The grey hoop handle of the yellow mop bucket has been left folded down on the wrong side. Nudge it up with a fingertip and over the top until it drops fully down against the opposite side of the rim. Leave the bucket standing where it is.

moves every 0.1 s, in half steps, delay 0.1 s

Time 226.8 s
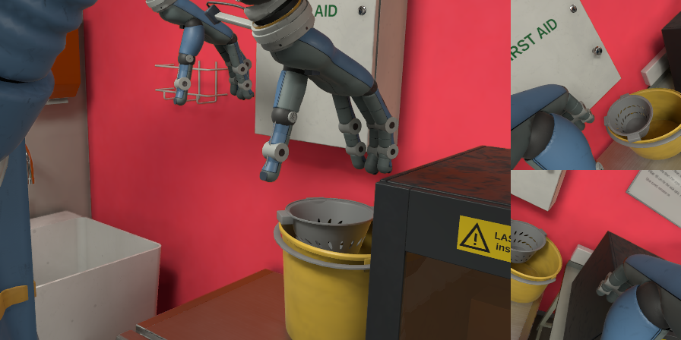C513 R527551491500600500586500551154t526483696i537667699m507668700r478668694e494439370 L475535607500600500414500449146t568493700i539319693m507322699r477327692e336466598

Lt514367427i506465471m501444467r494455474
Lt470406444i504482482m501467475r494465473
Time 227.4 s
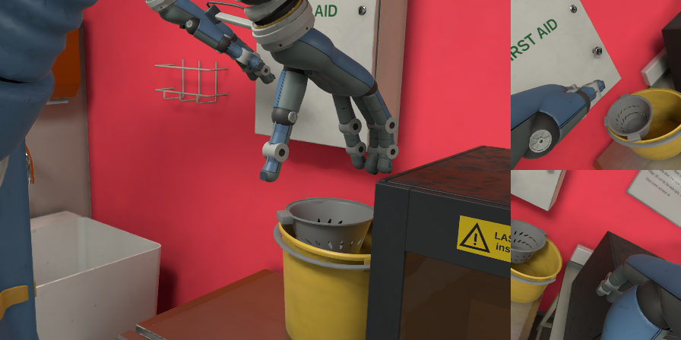C513 R527551491500600500586500551154t526483696i537667699m507668700r478668694e494439370 L475535607500600500414500449046t599340623i547275659m508259667r470274661e336466598

Lt473527525i503542529m501667458r510653491
Lt459526517i500532520m502615410r510635423
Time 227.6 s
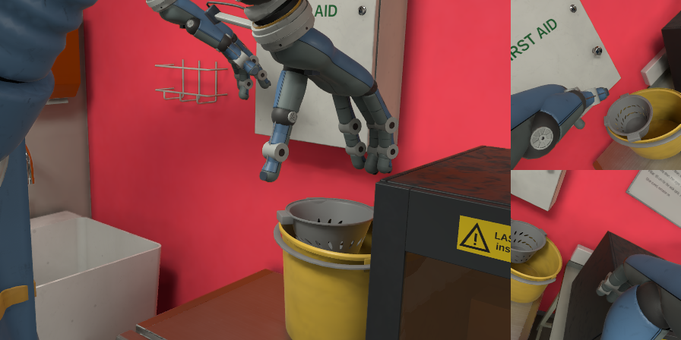C513 R527551491500600500586500551154t526483696i537667699m507668700r478668694e494439370 L475535607500600500414499449002t596356640i550294676m508361699r473337692e336466598

Lt462509506i500520511r506566406
Lt474504499i500509504
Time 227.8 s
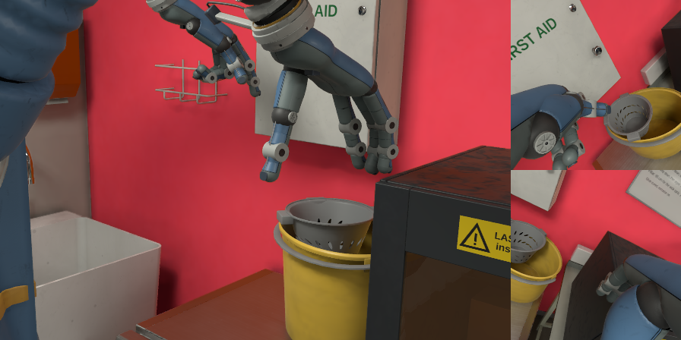C513 R527551491500600500586500551154t526483696i537667699m507668700r478668694e494439370 L475535607500600500414499449000t579370656i550318690m509436623r481440627e336466598

Lt488509493m500500489
Lt503511497i500503501m500499492r500500495
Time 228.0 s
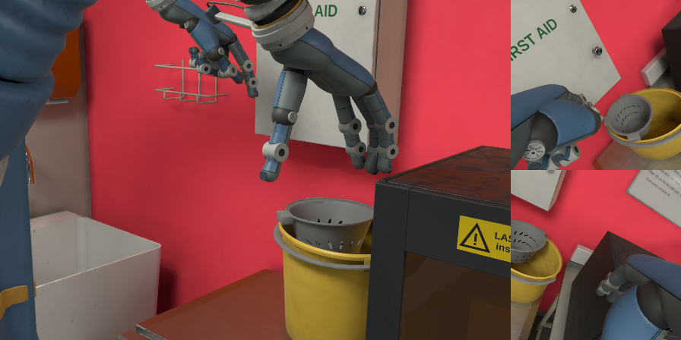C513 R527551491500600500586500551154t526483696i537667699m507668700r478668694e494439370 L475535607500600500414500449000t554363654i550322692m510437611r482440599e336466598

L498508494500500497500t501505499e506514510
L497528487500500494500t501504500m500499498e501536523
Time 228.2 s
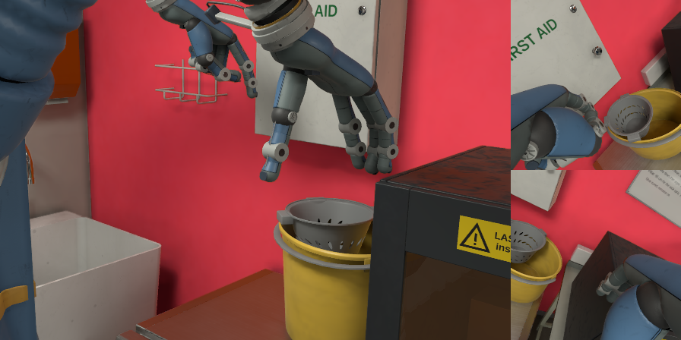C513 R527551491500600500586500551154t526483696i537667699m507668700r478668694e494439370 L475535607500600500414500449000t557373651i550324693m510436604r482440595e336466598

L494558481499498490500t499503500e492556533
L493586477500498484500e483568536
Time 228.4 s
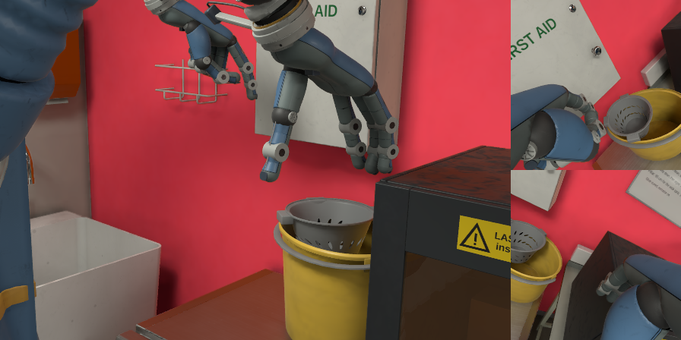C513 R527551491500600500586500551154t526483696i537667699m507668700r478668694e494439370 L475538606501600500414501449000t557375651i550324693m510436603r482440594e335468599

L492608472500496482500e480572535
L494624468500496479500
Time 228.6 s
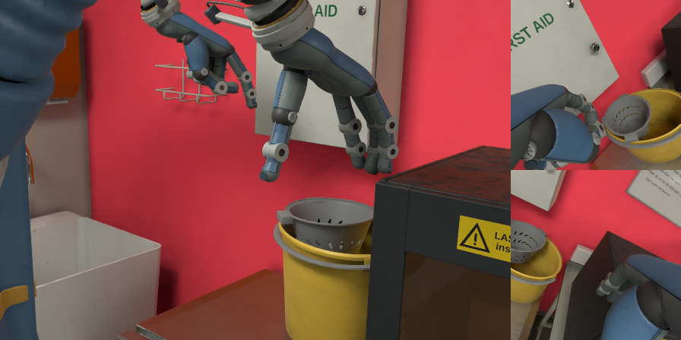C513 R527551491500600500586500551154t526483696i537667699m507668700r478668694e494439370 L475545605505600500415504448000t556376651i550324693m510435603r482440594e333473602

L495634464499498477500
L496640461497498476500
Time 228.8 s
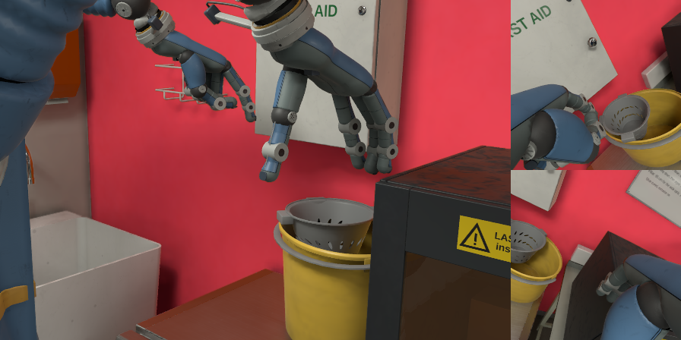C513 R527551491500600500586500551154t526483696i537667699m507668700r478668694e494439370 L475552604509600501416508447000t556376651i550324693m510435603r482440594e331479604

L497642460497498476500
L500642460497498476500e500592534
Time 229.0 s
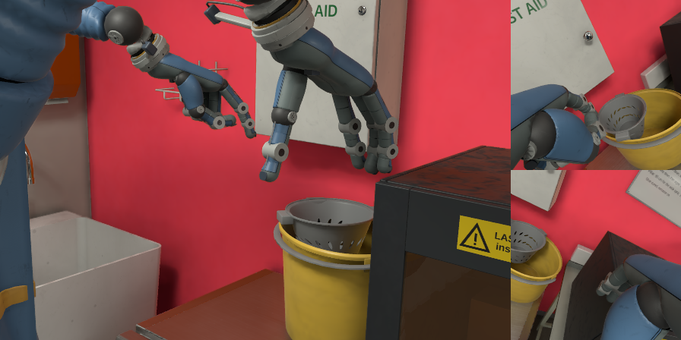C513 R527550491500600500586500551154t526483696i537667699m507668700r478668694e494439370 L475562601515599501417513446000t556376651i550324693m510435603r482440594e329485607

L501642462497498476500e508596533
L504640462497498476500e516590531
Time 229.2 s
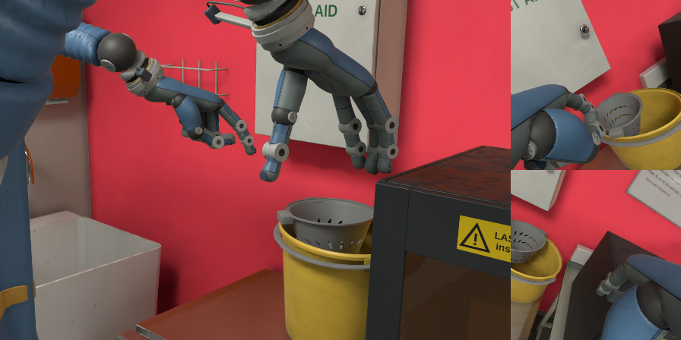C513 R527550491500600500586500551154t526483696i537667699m507668700r478668694e494439370 L475573599522598501418518446000t556377651i550324693m509435603r482440594e328492609

L505638464497498476500e532570525
L507640465497496476500e554548522
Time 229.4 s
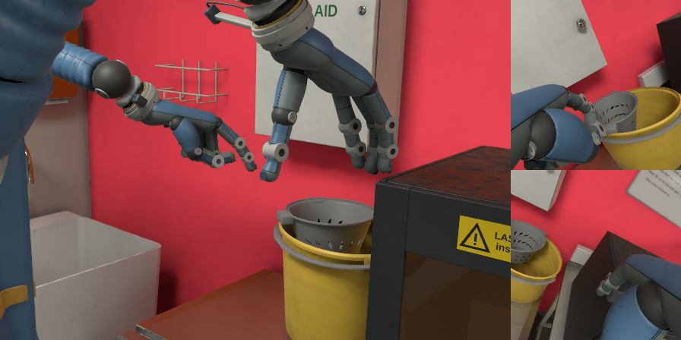C513 R527550491500600500586500551154t526483696i537667699m507668700r478668694e494439370 L477587596529596500420525445000t556377651i550324693m510435603r482440594e329499612

L511640464497498476500e578534520
L514642464497498476500e598530521
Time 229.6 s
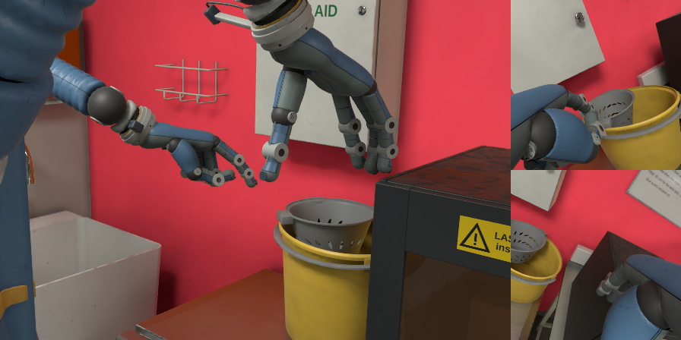C513 R527551491500600500586500551154t526483696i537667699m507668700r478668694e494439370 L478598594535594501423530444000t556377651i550324693m510435603r482440594e331504614

L518644466497498476500e625534519
L522644468497498476500e646540516
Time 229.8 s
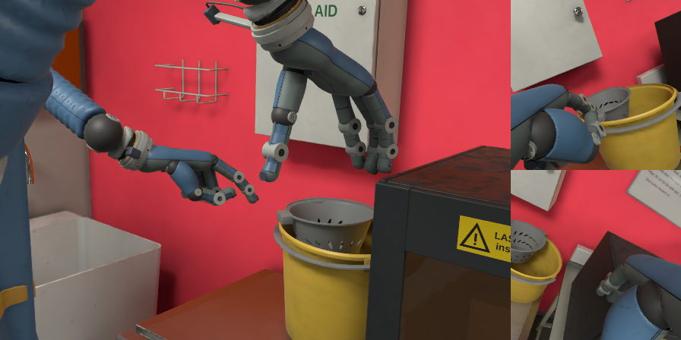C513 R527551491500600500586500551154t526483696i537667699m507668700r478668694e494439370 L479608591541591501425534443000t556377651i550324693m510435603r482440594e337506615

L528638468497498476500e662546510
L531628468497498479500e654566504
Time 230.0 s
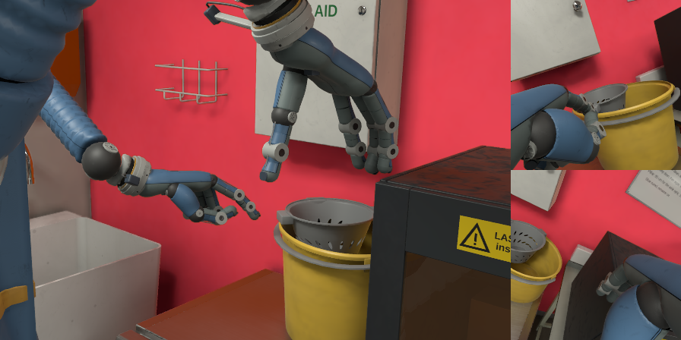C513 R527551491500600500586500551154t526483696i537667699m507668700r478668694e494439370 L481619589547588501428539442000t556377651i550324693m510435603r482440594e347509617

L530612471497498481500e629580499
L527592476498498486500
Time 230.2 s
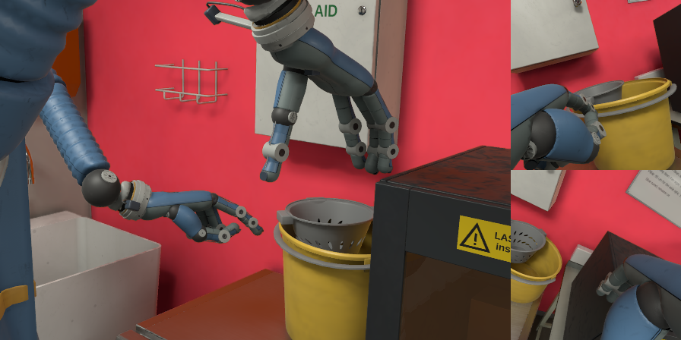C513 R527551491500600500586500551154t526483696i537667699m507668700r478668694e494439370 L484629587553585500431543441000t556377651i550324693m510435603r482440594e358513617

L521564482499498490500
hold
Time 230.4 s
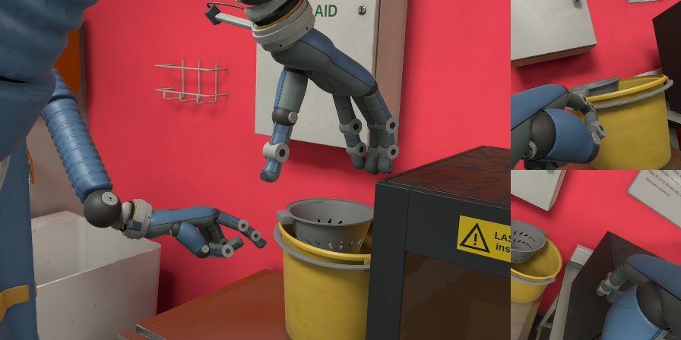C513 R527551491500600500586500551154t526483696i537667699m507668700r478668694e494439370 L487637586556583500433545441000t556377651i550324693m510435603r482440594e366520617

L506514495500500497500
hold
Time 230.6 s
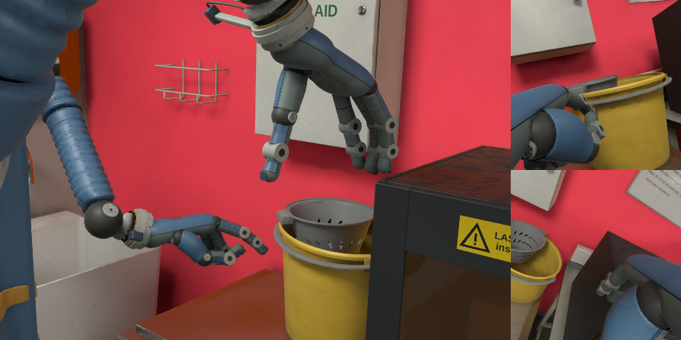C513 R527551491500600500586500551154t526483696i537667699m507668700r478668694e494439370 L488639585558582500434546440000t556377651i550324693m510435603r482440594e370524617

hold
hold
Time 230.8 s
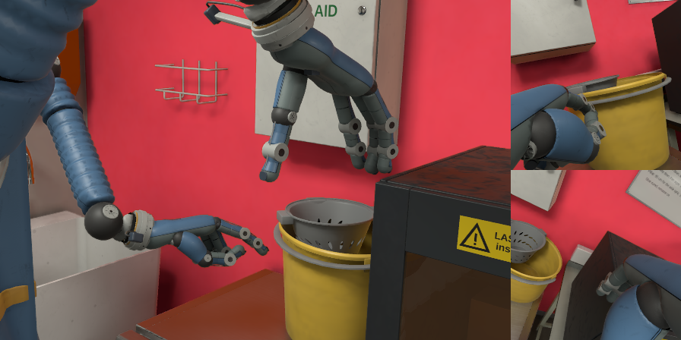C513 R527550491500600500586500551154t526483696i537667699m507668700r478668694e494439370 L488640585558582500434547441000t556377651i550324693m510435603r482440594e371525617

hold
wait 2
L497494497
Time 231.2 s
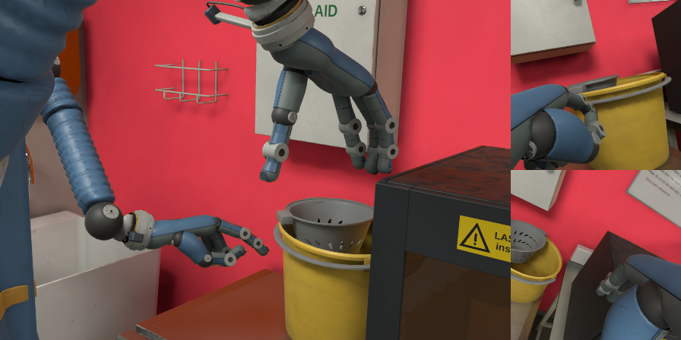C513 R527551491500600500586500551154t526483696i537667699m507668700r478668694e494439370 L488640585558582500434546441000t556377651i550324693m510435603r482440594e371524617

L497492497
hold
hold
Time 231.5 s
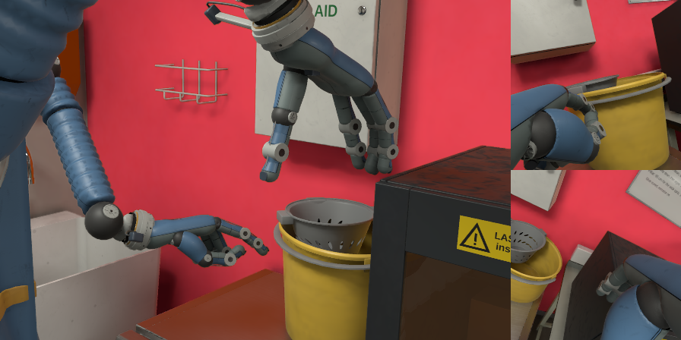C513 R527551491500600500586500551154t526483696i537667699m507668700r478668694e494439370 L488640585558582500434546441000t556377651i550324693m510435603r482440594e371524617

hold
L513498500
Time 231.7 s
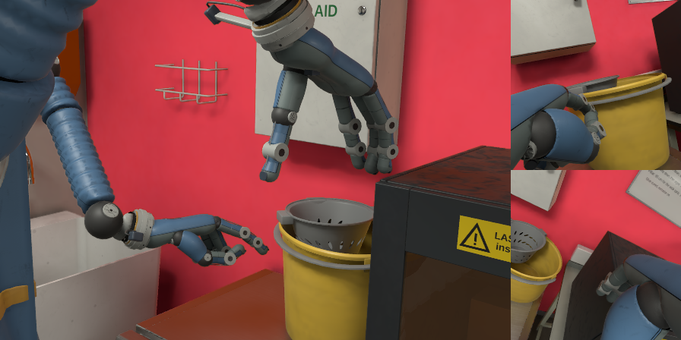C513 R527551491500600500586500551154t526483696i537667699m507668700r478668694e494439370 L488639585558582500434546441000t556377651i550324693m510435603r482440594e370524617

L527500503
L538498507
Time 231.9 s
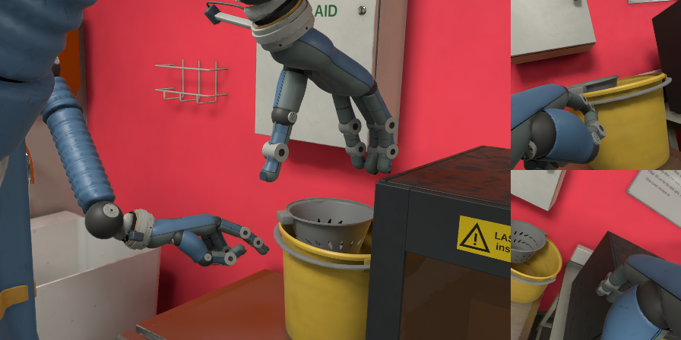C513 R527551491500600500586500551154t526483696i537667699m507668700r478668694e494439370 L488639585558582500434546441000t556377651i550324693m510435603r482440594e371524617

L539494508
L529482506
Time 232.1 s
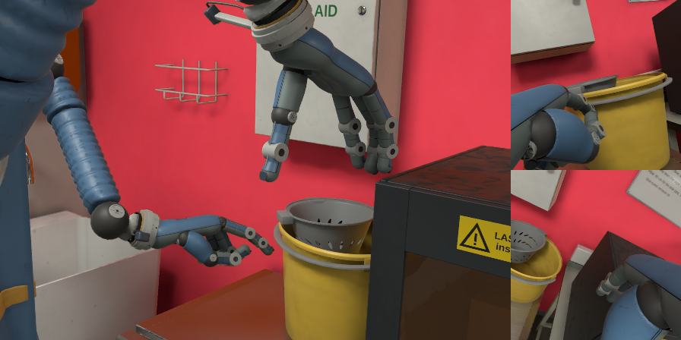C513 R527551491500600500586500551154t526483696i537667699m507668700r478668694e494439370 L492640586558582500434546441000t556377651i550324693m510435603r482440594e373524617

L520472504
L510460499
